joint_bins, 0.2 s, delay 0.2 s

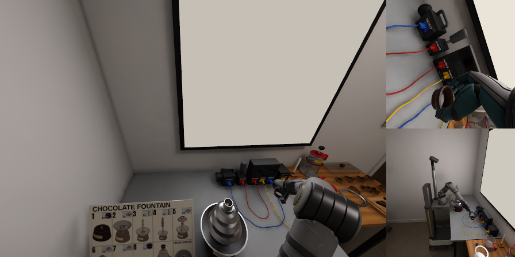R joints 50 35 4 97 58 20 -111, 466 -352 133, 4 -32 -95, 99 11 0, 47, tips 13 9 105, 18 69 105, 3 69 105. Torso joints 583. Base. Camera 31 153 783, 88 -5 -47, -6 -100 0

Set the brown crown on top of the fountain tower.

131 100 134 145 121 159 113 102 128 128 128 128 128 128 128 128 128 128 128 128 128
